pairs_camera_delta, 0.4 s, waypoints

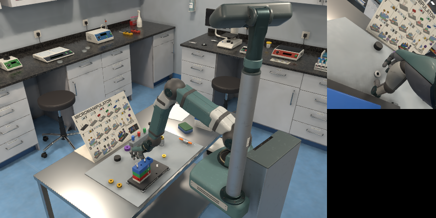R -151 307 1705, -7 90 44, -68 -36 64, 30, tips 16 15 110, 16 74 108, 6 44 74. Base. Camera 1125, 0 -87 -49

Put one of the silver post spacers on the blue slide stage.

position x=+0 y=+2 z=+1 rotation rx=+0.0 ry=-0.1 rz=-0.1 grip=-8 thumb thumb_x=-1 thumb_y=+7 thumb_z=-4 index index_x=+1 index_y=-5 index_z=-2 middle middle_x=+0 middle_y=+0 middle_z=-1
